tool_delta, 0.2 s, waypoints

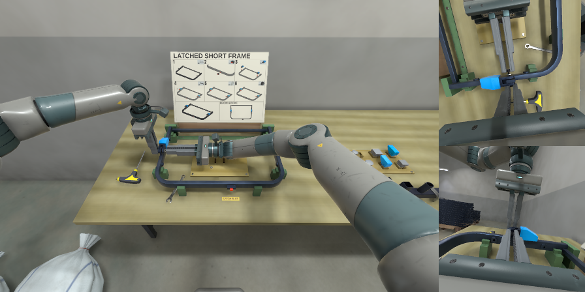R -208 553 523, -100 0 0, 0 0 100, 9. L -268 549 521, 0 100 0, 0 0 -100, 8. Base. Head 0 45. Camera 638, 0 71 70, 100 0 0

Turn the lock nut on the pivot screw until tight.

R498500504499500500491 L499500500500500500492 B500500500
